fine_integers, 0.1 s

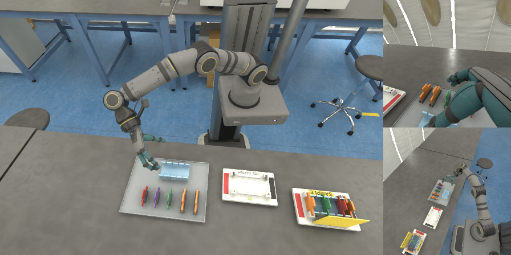R 410 -360 1014, 11 72 -68, 99 -14 0, 81, tips 13 -10 103, 18 89 104, 3 90 105. Camera 723 -250 1576, -59 -1 -81, 2 100 -2
41043,-35967,101360,-18790,-16288,-8176,8060,1264,-1011,10336,1778,8861,10439,341,8955,10523

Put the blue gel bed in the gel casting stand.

41015,-35081,97430,-18787,-16282,-8172,7768,1262,-543,10427,1780,8411,10523,341,8471,10525
